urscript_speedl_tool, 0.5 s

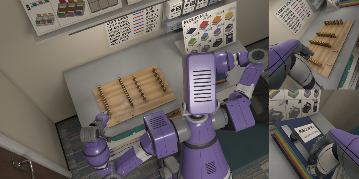R 412 1347 822, 0 100 -1, 77 0 64, 27, tips 15 26 124, 24 68 125, 6 67 125, -10 41 66. L -194 1177 397, 0 100 0, -20 0 -98, 96, tips 15 12 123, 21 -106 124, 4 -106 125, -13 -107 122. Base. Camera 1432, -3 89 46, 100 4 0

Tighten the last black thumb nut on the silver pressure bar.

speedl(in_tool([0.000, -0.001, -0.002, -0.01, 0.00, -1.25]), a=5) # right
rq_move(185) # right
set_thumb([0.000, 0.000, 0.000]) # right
set_index([-0.001, -0.002, -0.001]) # right
set_middle([0.000, 0.000, 0.000]) # right
set_ring([0.000, 0.000, 0.000]) # right
speedl(in_tool([0.000, 0.000, 0.000, 0.00, 0.00, 0.00]), a=5) # left
rq_move(0) # left
set_thumb([0.000, 0.000, 0.000]) # left
set_index([0.000, 0.000, 0.000]) # left
set_middle([0.000, 0.000, 0.000]) # left
set_ring([0.000, 0.000, 0.000]) # left
set_base([0.000, 0.000, 0.000])
